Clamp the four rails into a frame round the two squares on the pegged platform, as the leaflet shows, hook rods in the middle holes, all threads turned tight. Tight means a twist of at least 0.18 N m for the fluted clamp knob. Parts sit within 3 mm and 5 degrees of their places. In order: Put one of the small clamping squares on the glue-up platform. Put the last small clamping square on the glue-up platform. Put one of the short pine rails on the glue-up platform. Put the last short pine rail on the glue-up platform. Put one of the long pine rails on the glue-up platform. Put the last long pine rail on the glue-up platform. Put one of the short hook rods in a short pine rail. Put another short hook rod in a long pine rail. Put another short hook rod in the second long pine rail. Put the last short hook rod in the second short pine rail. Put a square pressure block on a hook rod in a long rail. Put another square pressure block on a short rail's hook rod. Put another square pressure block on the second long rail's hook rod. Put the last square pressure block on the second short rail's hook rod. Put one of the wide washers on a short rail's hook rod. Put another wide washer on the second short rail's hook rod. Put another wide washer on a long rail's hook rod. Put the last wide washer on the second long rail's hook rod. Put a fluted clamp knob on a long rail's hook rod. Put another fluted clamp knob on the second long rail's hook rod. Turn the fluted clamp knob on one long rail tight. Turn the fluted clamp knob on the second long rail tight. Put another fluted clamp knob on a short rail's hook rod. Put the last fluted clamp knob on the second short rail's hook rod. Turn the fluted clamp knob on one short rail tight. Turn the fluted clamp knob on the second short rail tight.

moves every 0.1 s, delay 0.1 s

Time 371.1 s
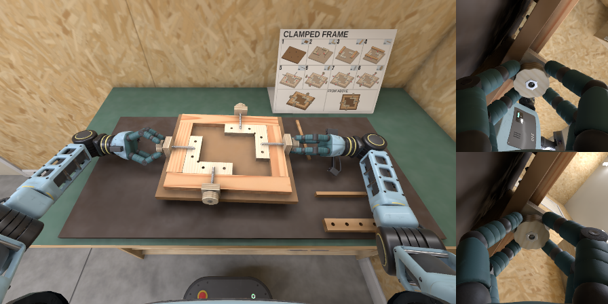C552 R551608344400500503498418443021t518482631i519519631m481518631r481480632e588600267 L445608341600500496502418557026t518521630i519479630m481480630r481520630e396586270 E500552

Rt500508497i500490496m500488496r500511496 Lt500500499i500502499m500502499r500498499
Rt500509497i500487495m500485494r500514495 Lt500497498i500508497m500507497r500493497
Rr500512495 Lt500495498i500513496m500511496r500490496
Ri500489496 Lt500496499i500509498m500507498r500493498
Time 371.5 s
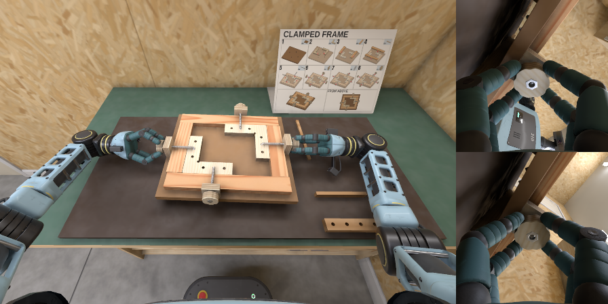C552 R551608344400500503498418443017t519484631i519517630m481518631r481482631e588600267 L445608341600500496502418557022t518519630i519481631m481482631r481518631e396586270 E500552

R500499499497500500500m500487495 L500500499504500500500i500507498
R500499499476500501500e505496501 L500500499524500499500
R500499499453500502500 L500499499547500498500
R500500499437500502500 L500499498563500497500t500496499m500506498r500493497
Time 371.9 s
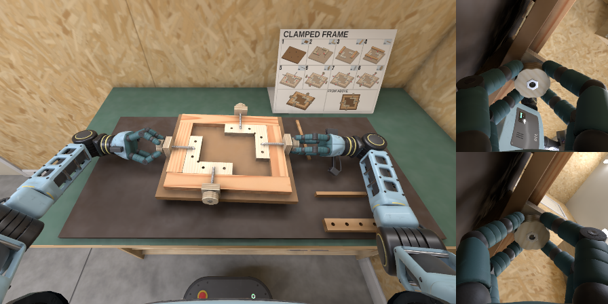C552 R551608344400500503498416446016t519484631i519516630m481517631r481483631e588600267 L445608341600500496502416554020t519519630i519483631m481483630r481517630e396586270 E500552

R500500498431499503500 L500499498569500497500t500495499i500509497m500507498r500491497
R500499498429500503500 L500499499571500497500t500495498i500510496m500509497r500490496
R500500499429500503500 L500500499571500497500t500495498i500511496r500489496
R500499499429500503500e509493501 L500499499571500496500e506506500
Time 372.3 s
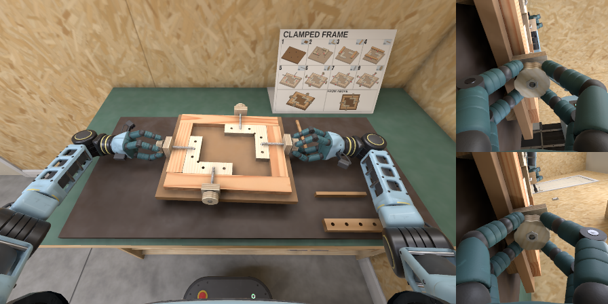C552 R551608344400500503501404528016t519484631i519516630m481517631r481483631e591599267 L445608341600500496499404472019t519518630i519483630m481484630r481517630e398589269 E500552

R500499499429500503500 L500499498571500496500
R500499498429500503500 L500499499571500496500
R500500498429500503500 L500499499571500497500
R500500498429500503500 L500499499571500497500
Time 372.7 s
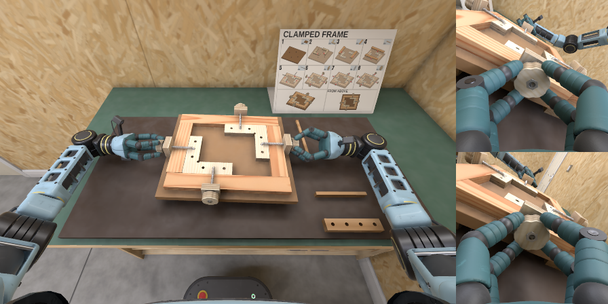C552 R551608344400500503503460592016t519484631i519516630m481517631r481483631e594597267 L445608341600500496497459409019t519518630i519483630m481484630r481517630e400592269 E500552

R500499499429500503500 L500499499571500497500e506504501
R500499499429500503500 L500499499571500496500
R500499499429500503500e509491503 L500499499571500497500
R500499499429500503500 L500499499571500497500
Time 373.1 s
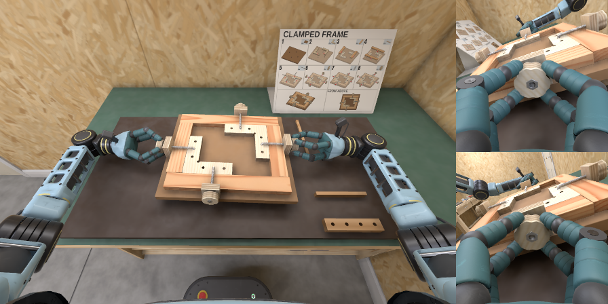C552 R551608344400500503503545589016t519484631i519516630m481517631r481483631e596595267 L445608341600500496497544410019t519518630i519483630m481484630r481517630e402594269 E500552

R500499498429500503500 L500500499571500497500
R500499498430500503500 L500500499571500497500
R500499498430500503500 L500500498571500497500
R500500499429499503500e507490504 L500499499571500497500e505502502
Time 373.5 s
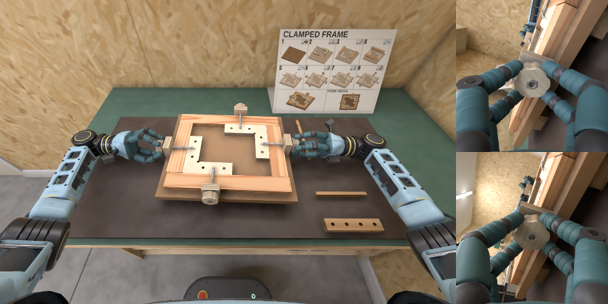C552 R551608344400500504501597523016t519484631i519516630m481517631r481483631e599592267 L445608341600500496499597476019t519518630i519483630m481484630r481517630e405596269 E500552

R500500499433499502500 L500499499567500497500
R500499499453500502500 L500499499547500498500
R500499499476500501500 L500499499524500499500
R500499498493500500500
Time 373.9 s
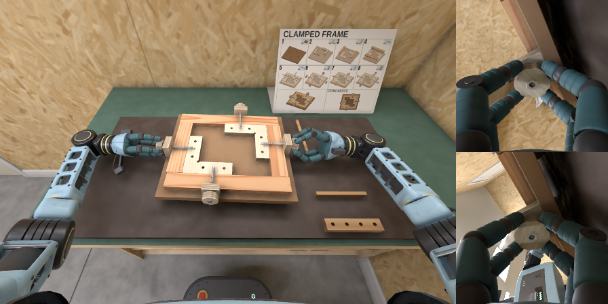C552 R551608344400500503498585448016t519484631i519516630m481517631r481483631e602589267 L445608341600500496502586551019t519518630i519483630m481484630r481517630e407597269 E500552

Rt499505498i501494498m501491497r501507498
Ri501494498m501491497r501507498
Ri501493498m501491497r501507498
Rt500503499i501496499m501494498r501504499 Lt500497500i500507498m500506498r500494498
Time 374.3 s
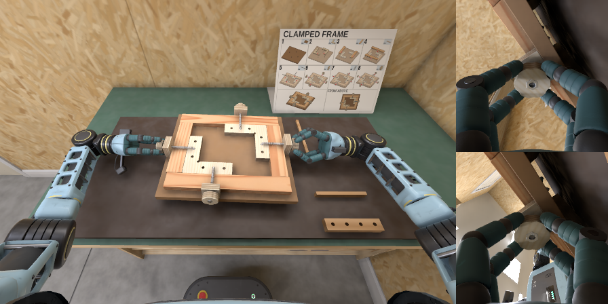C552 R551608344400500503498582442017t519484631i519517630m481517631r481483631e602589267 L445608341600500496502582557019t519518630i519483630m481484630r481517630e407597269 E500552

R500499499501500500500t500501500i500499500m500499500r500501500 L500499499499499500500t500499500i500501500m500501500r500499500
R500499499510500500500t500498500i500502500m500502500r500498500 L500499499490499501500t500502500i500498500m500498500r500502500
R500499499532500499500t500496500i500504500m500504500r500496500 L500499498469500501500t500504500i500496500m500496500r500503500
R500500499552500498500t500493500i500506500m500506500r500494500 L500499498448500502500r500503500
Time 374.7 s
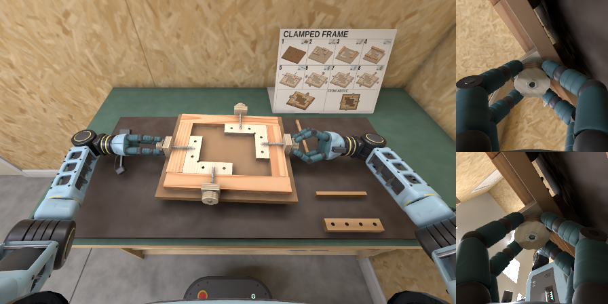C552 R551608344400500503498584445019t519483631i519518631m481519631r481482631e602589267 L445608341600500497502584554021t519519630i519482631m481483630r481518631e407597269 E500552

R500499499565500497500t500493500i500507500m500506500r500494500 L500500499435500503500
R500499499569500497500t500496500m500504500r500497500 L500499499431500503500e493493501
R499499498571500497500i500502500m500501500 L500499499430500503500m500499500
R499500498571500498500 L500499499430500503500i500498500m500497500r500502500
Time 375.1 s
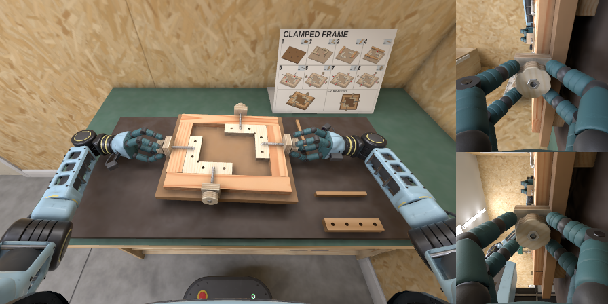C552 R551608344400500503501599512033t519476631i519525631m481525631r481476631e600592267 L445608341600500497499599487027t519522630i519479630m481480630r481521631e405596269 E500552

R499499499571500498500e493506502 L499500498429500503500
R500499499571500497500 L500500499429500503500
R500499499571500497500 L500500499429500503500
R500499499571500497500 L500499499429500503500e492492501
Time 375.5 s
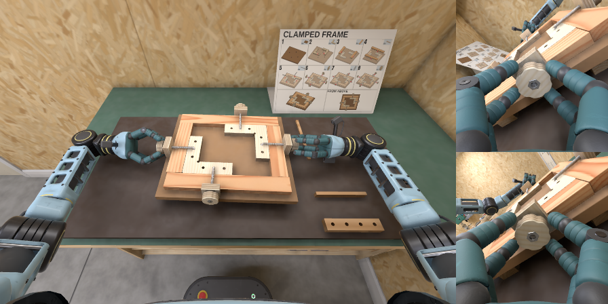C552 R551608344400500503503554584033t519476631i519525631m481525631r481476631e597594267 L445608341600500496497554416029t519522630i519477631m481477630r481523631e403594269 E500552

R500499499571500497500 L500499498429500503500t500501500i500499500r500501500
R500499499571500497500 L499499499429499503500m500499500
R500500499571500497500 L500499499429499503500
R500500499571500497500 L500499499430500503500t500501501m500499501
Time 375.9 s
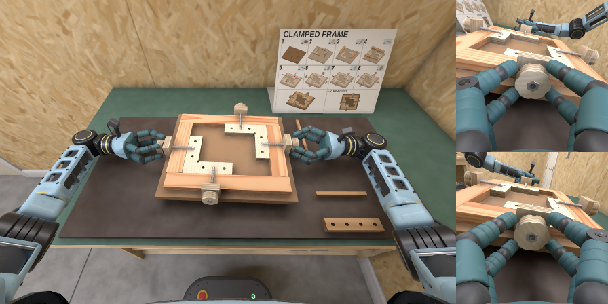C552 R551608344400500503503470595033t519476631i519525631m481525631r481476631e594597266 L445608341600500496496470405030t519523630i519477631m481477630r481523631e400592269 E500552

R499500499571500497500e493502503 L500499499430500503500
R500499499571500497500 L500499499429500503500
R500499499571500497500 L500500498429500503500r500501500
R500499498571500497500 L500500498429500503500e493491503
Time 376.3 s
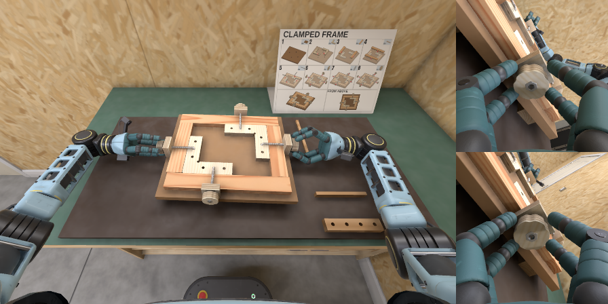C552 R551608344400500504502408539033t519476631i519525631m481525631r481476631e591598267 L445608341600500496499408462032t519524631i519476631m481476631r481524631e398590269 E500552

R500499499571500497500 L500499499429500503500i500499501
R499499499562500497500t500509500i500491500m500490500r500510500 L500499499438500503500t499495500i500508501m500505500r500491501
R500499499539500498500t500502500i500497500m500496499r500504499 L500499499461500502500i500510500r500490500
R500499499518500499500t500501500m500498500r500502500 Lt500495500i500505500m500505500r500495500
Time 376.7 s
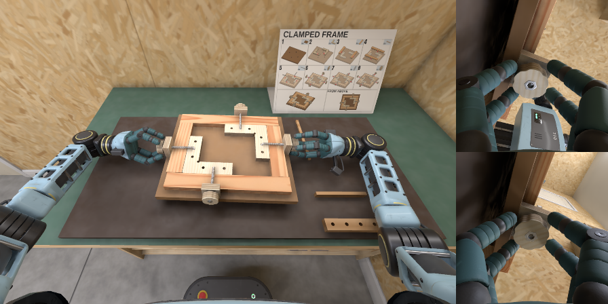C552 R551608344400500503499410456030t519477631i519524631m481523631r481477631e588600267 L445608341600500496501410544030t519523631i519477631m481477631r481523631e396587269 E500552

Rt500499500i500495500m500495500r500505500 Lt500495500m500506500r500498500
Ri500495500m500496500r500504500 L500499498499500500500t500495500m500501500r500500499
Rt500499500m500495500r500505500 Lt500498499i500506498m500504498r500494498
Rt500501500i500498499m500498499r500503499 Lt500496497i500511496m500510496r500489496
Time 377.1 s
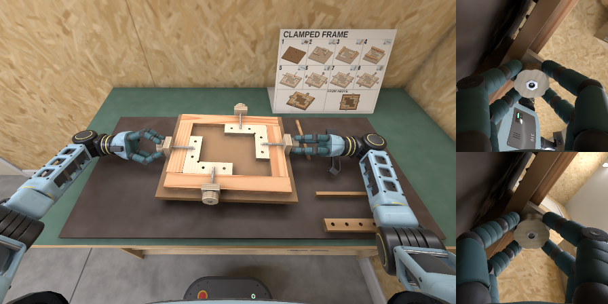C552 R551608344400500503498418443025t519479631i519520631m481518631r481481631e588600267 L445608341600500497502418557020t519518631i519481632m481481632r481519631e396587269 E500552

Rt500505498i500493497m500493497r500508497 Lt500493497i500516494m500515494r500485495
Rt500508497i500488495m500489495r500513495 Li500514495m500514495
Rt500508498i500487496m500488496r500513495 L500500499m500512496
R500500499491500500500i500488496m500489496 L500500499510500500500
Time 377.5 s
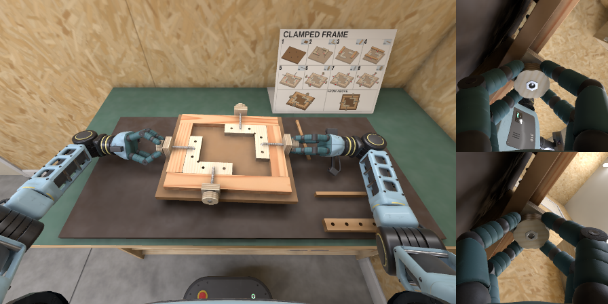C552 R551608344400500503498418443022t519480630i519518631m481516630r481483631e588600268 L445608341600500497502418558017t519516630i519484631m481482630r481517631e396587269 E500552

R500499499469500501500 L500499499532500499500
R500499499447500502500e507496500 L500499499553500498500
R500499498434500503500 L500499499566500497500
R500500498430500503500 L500499499570500497500
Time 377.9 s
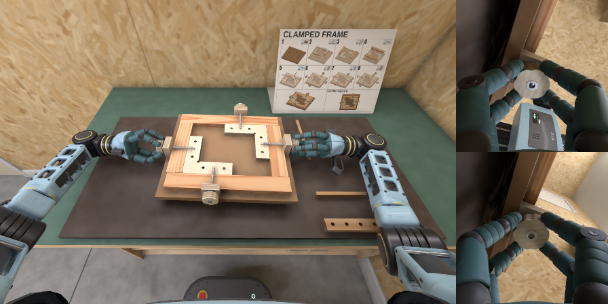C552 R551608344400500503499404471019t519482630i519517631m481515630r481484631e589600267 L445608341600500496501404529016t519516630i519483631m481482630r481517631e397588269 E500552

R500500499429500503500 L500500499571500497500e506505500
R500499499429500503500 L500500499571500497500
R500499499429500503500 L500500499571500497500
R500499499429500503500e509493501 L500499499571500497500
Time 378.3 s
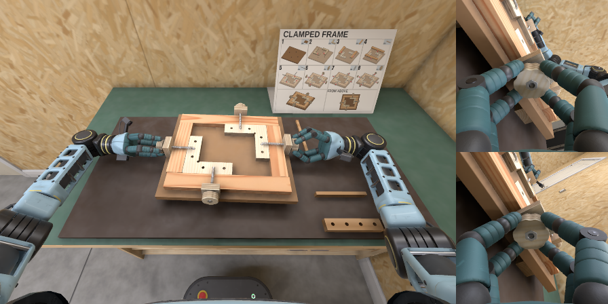C552 R551608344400500503502416554019t519481630i519517631m481515630r481484631e592598267 L445608341600500496498416447016t519516630i519483631m481482630r481517631e398590269 E500552

R500500499429500503500 L500499499571500497500
R500500498429500503500 L500499499571500496500
R500499498429500503500 L500499499571500496500e507505501
R500499499429500503500 L500500499571500497500
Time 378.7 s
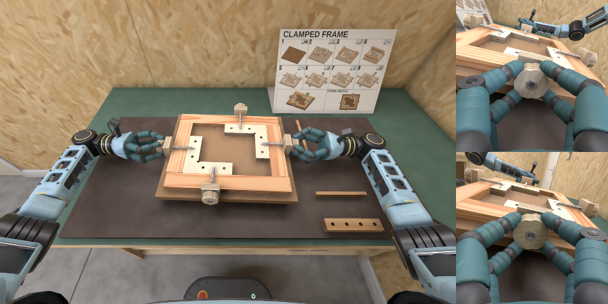C552 R551608344400500503503487599019t519481630i519517630m481515630r481484631e595596267 L445608341600500496496487401016t519516630i519483631m481482631r481517631e401593269 E500552

R500499499429500503500 L500499499571500497500
R500499499429500503500e508491502 L500499499571500497500
R500499498430500502500 L500499499571500497500
R500499498430500502500 L500499499571500497500
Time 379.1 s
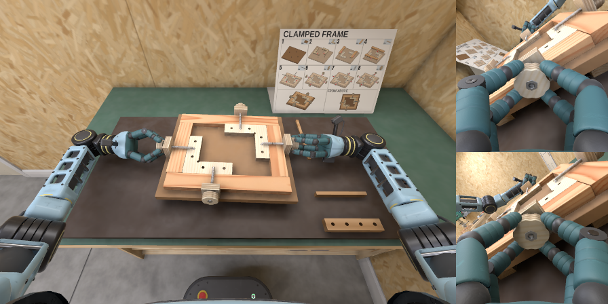C552 R551608344400500503502568573019t519482630i519517630m481515630r481484631e597594267 L445608341600500496497567426016t519516630i519484631m481482631r481517631e403595269 E500552

R500499499429500502500 L500499499571500496500
R500499499429500503500 L500499499571500496500e506503502
R501500499429500503500 L500499499571500497500
R500500498438500502500 L500500498562500498500
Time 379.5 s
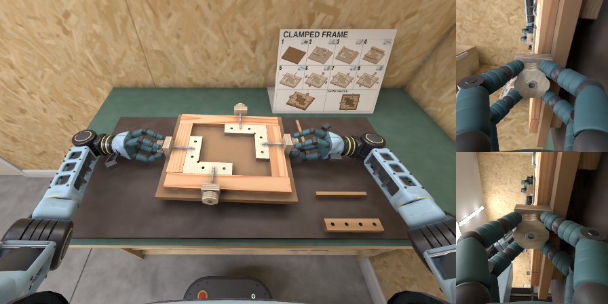C552 R550608344400500503500600495019t519482630i519517630m481515630r481484631e600591267 L445608341600500496500600504016t519516630i519484631m481483631r481517631e406596269 E500552

R500499498460500501500 L500499498540500498500
L500499499518500499500
Rt499504498i500491496m500492497r500510496 L500499499
Rt499503499i500493497m500494498r500508497
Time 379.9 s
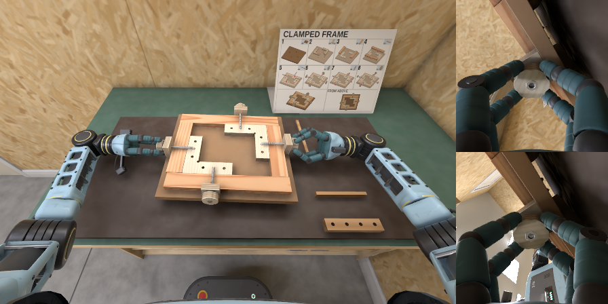C552 R551608344400500503498582443019t519482630i519517630m481515630r481484631e602590267 L446608341600500496502582556016t519516630i519484631m481483631r481517631e408597269 E500552

hold
hold
R500499499501500500500t500502500i500496499m500497499r500504499 Lt500497499i500507498m500506498r500493498
R500499499506500500500t501500500i500499500m500499500r500501500 L500499499495500500500t501500500i500499500m500501500r500501500
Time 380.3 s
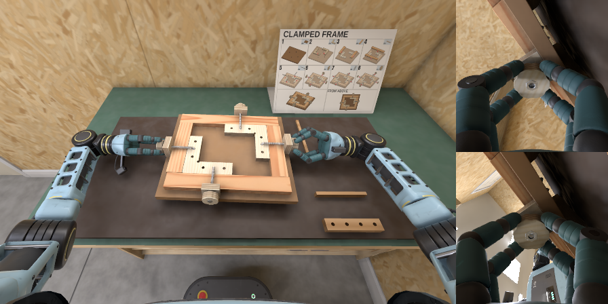C552 R551608344400500503498582442020t519481630i519517630m481516630r481483631e602590267 L446608341600500496502582557016t519516630i519484631m481483631r481517631e408597269 E500552

R500499499525500499500t500498500i500502500m500502500r500498500e498500503 L500499499475500501500t500502500i500498500m500498500r500502500
R500500499547500498500t500496500i500504500m500504500r500496500 L500499499454500502500t500504500i500496500m500496500r500504500
R500499499562500498500 L500499499438500503500t499507500i500494500m500493500r500506500
R500499498568500498500 L500500498432500503500t499507500i500493500m500493500r500506500
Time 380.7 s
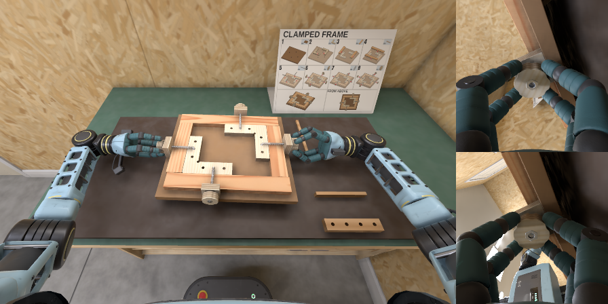C552 R551608344400500503499590457023t519480630i519519631m481517631r481482631e601590267 L445608341600500496502591542020t519518631i519482631m481481631r481519631e407597269 E500552

R500499498570500497500 L500499498430500503500m500497500e492494500
R500500499571500497500t500501500 L500500498429500503500t500502500i500498500r500502500
R500500499571500497500 L500499499429500503500
R500500499571500497500e493506502 L500500499429500503500
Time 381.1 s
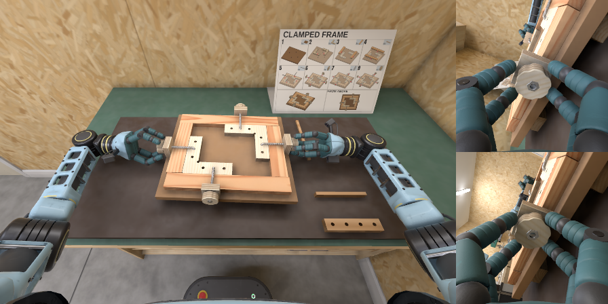C552 R551608344400500503502588547029t519477630i519522631m481520631r481479631e598593267 L446608341600500496498588452034t518525631i519475631m481475631r481525631e404595269 E500552

R499499499571500497500 L500499499429500503500r500499500
R500499499571500497500 L500499499429500503500e492493501
R500499499571500497500 L500499499429500503500
R500499499571500497500 L500500499429500503500
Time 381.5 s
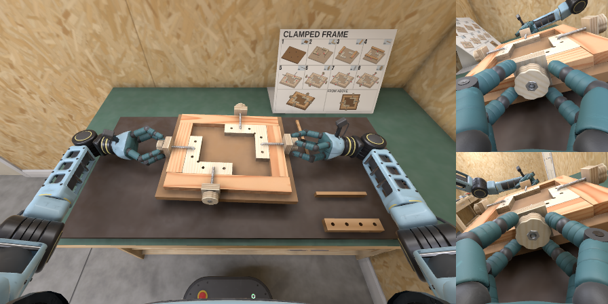C552 R551608344400500503503520598028t519478630i519522631m481520631r481479631e596596266 L446608341600500496496519402034t519525631i519475631m481475631r481525631e402594268 E500552

R499499498571500497500 L500500499429500503500
R499499498571500497500 L500499499430500503500
R500500499571499497500e492502503 L500499499430500503500
R500499499571499497500 L500499498429500504500
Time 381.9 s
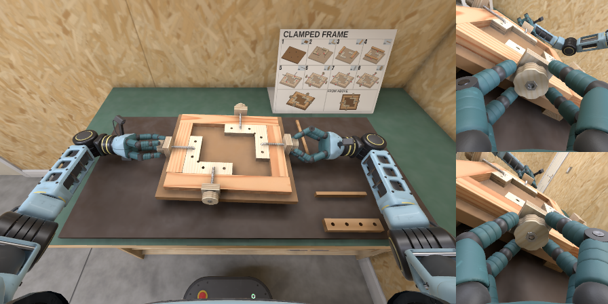C552 R551608343400500504503438578028t519478630i519522631m481520631r481479631e592598266 L446608341600500496497437422034t519525631i519475631m481475631r481524631e400591269 E500552

R500499499571500497500 L500499498429500504500e492490502
R500499499571500497500 L500499498429500503500
R500499499571500497500 L500500499430500503500
R500499499567500497500t500503500i500496500m500496500r500505500 L500500499433500503500t500495500i500506500m500505500r500495500
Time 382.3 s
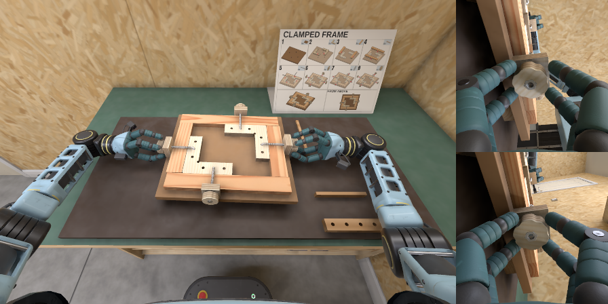C552 R551608343400500503500400503028t519478630i519522631m481520631r481479631e590599267 L446608341600500496500400498034t519525631i519475631m481475631r481524631e397589269 E500552

R500500499547500498500 L500499499453500502500t500489500i500511500m500511500
R500500499524500499500 Lm500510500r500495500
Rt500503501i500499501m500501501r500501500 L500499499493500501500t500496500i500502500m500505500r500495500
Rt500501500i500496499m500497499r500504499 Lt500502500i500498500m500498500r500495500
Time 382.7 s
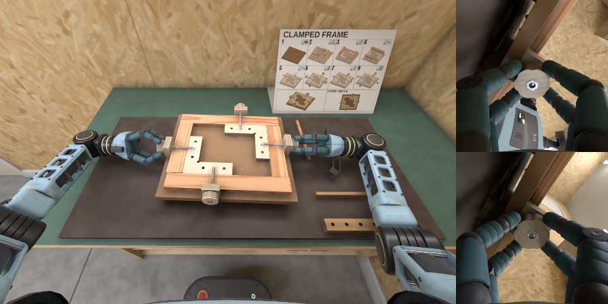C552 R551608344400500503498417444023t519480630i519520631m481517631r481482631e588600268 L446608341600500496502418557020t519518631i519482631m481482631r481520631e396587269 E500552

Rt499504499i500491497m500492497r500509497 Lt500498499i500504499m500504499r500497499
Rm500491497 Lt500494499i500511497m500510497r500494498
Lt500492498i500513496m500513496r500491496
R500499499496500500500 L500499499504500500500i500511496m500511496
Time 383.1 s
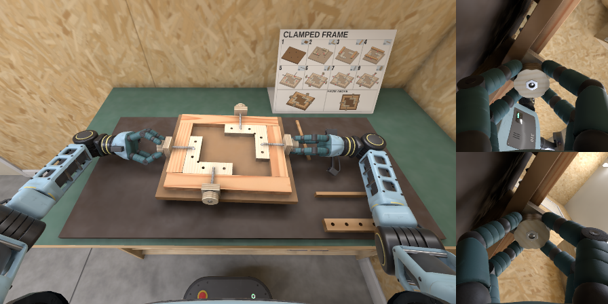C552 R551608344400500503498418443021t519482631i519518631m481516630r481483631e587600268 L446608341600500496502418558019t519517631i519482631m481482631r481518631e396587269 E500552

R500499499476500501500e505498500 L500499499525500499500
R500499499453500502500 L500499498548500498500m500509497
R500499499437500503500t500504498r500508497 L500499498564500497500m500510497r500490497e504505499
R500499498431500503500t500505498i500491497m500491497r500509497 L500499498569500496500t499493497i500511496m500511496r500489496
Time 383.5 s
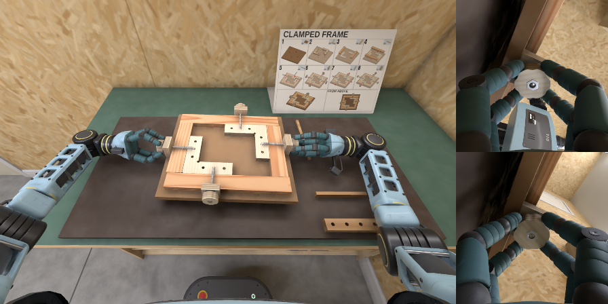C552 R551608344400500503499406466020t518481631i519518630m481516630r481483631e589600267 L446608341600500496502406535017t519517631i519484631m481483631r481518631e397588269 E500552

R500499498429500503500t500506498i500490497m500490496r500511496 L500499499570500496500t499492497i500513495m500512496r500488496
R500499498429500503500i500489496m500489496 L500499499571500497500t499491497m500513495r500487495
R500499499429500503500e509494501 L500499499571500497500
R500500499429500503500 L500500499571500497500
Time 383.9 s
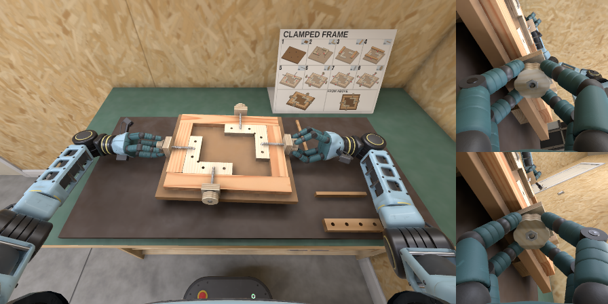C552 R550608344400500503502413548020t519482630i519517630m481516630r481484631e591599267 L446608341600500496498412452017t519516631i519484631m481483631r481517631e399590269 E500552

R500500499429500503500i500490497 L500499499571500497500t500492497i500514495r500488496e507505501
R500500498429500503500 L500499499571500497500
R500499499429500503500 L500500498571500497500
R500499499429500503500 L500500498571500497500
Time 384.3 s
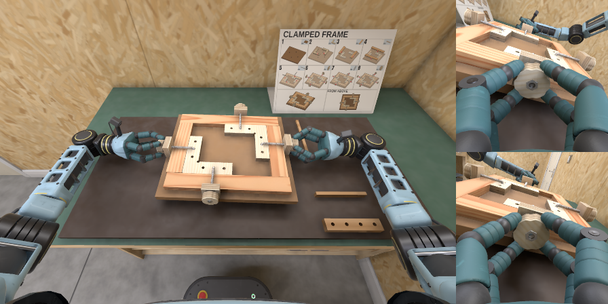C552 R550608344400500503503481598020t519482630i519517630m481516630r481484631e594597267 L446608341600500497497480402016t519516630i519484631m481483631r481517630e401593268 E500552

R500499499429500503500 L500499499571500497500e507504502
R500499499429500503500 L500499499571500497500
R500499499429500502500e510491502 L500499499571501497500
R500499498429500502500 L500499499571500497500
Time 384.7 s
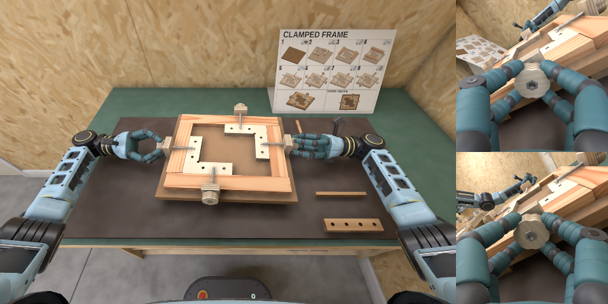C552 R550608344400500503502563578020t519482630i519517630m481516630r481484631e596595267 L446608341600500497497562422016t519516630i519484631m481483631r481517631e403595268 E500552

R500499498430500503500 L500499499571500497500
R500499498430500503500 L500500499571500497500
R500500499429500503500 L500500499572500497500e506502503
R500500499433500502500 L500499499568500497500
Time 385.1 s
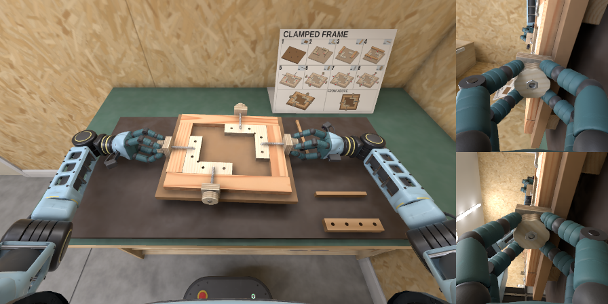C552 R550608344400500503500600502020t519482630i519517630m481516630r481484631e600592267 L446608341600500496500600497016t519516630i519484631m481484631r481517631e406597269 E500552

R500499499453500502500 L500499499547500498500
L500499499524500499500
R500499499493500500500
Rt500504499i499494498m499494498r499507498
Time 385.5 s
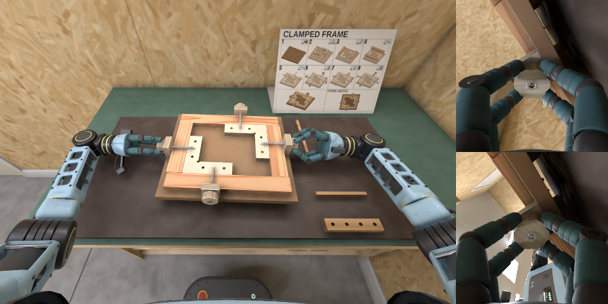C552 R550608344400500504498583445020t519482630i519517630m481516630r481484631e601590267 L446608341600500496502584555016t519516630i519484631m481484631r481517631e408597269 E500552

hold
Rt500503499i500496498m500495498r500505498 Lt499494498i500510496m500510497r500491497
R500499498501499500500t500501499i500498499m500498499r500502499 L500499499499499500500t500498499i500504499m500503499r500497499
R500499498506499500500t500499500i500501500m500501500r500499500 L500499499494499501500t500501500i500499500m500499500r500501500
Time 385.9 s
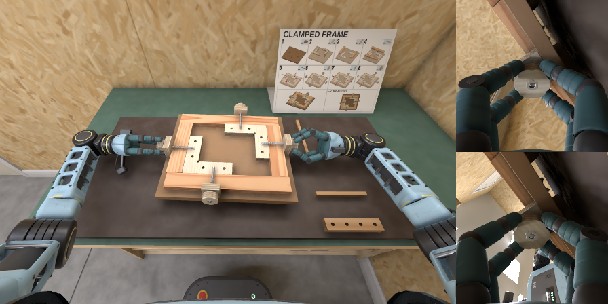C552 R550608344400500504498582442020t519482630i519518630m481516630r481483631e602590267 L446608341600500496503582557016t519516630i519484631m481484631r481517631e408597269 E500552

R500499499525500499500t500497500i500503500m500503500r500497500e498500502 L500499499475500501500t500503500i500497500m500497500r500503500
R500499499546500498500t500495500i500504500m500504500r500496500 L500499499454500502500t500505500i500495500m500495500r500505500
R500499499562500498500 L500499499438500503500t499507500i500492500m500493500r500507500
R500499499568500498500t500499500 L500500498432500503500t499507500r500506500
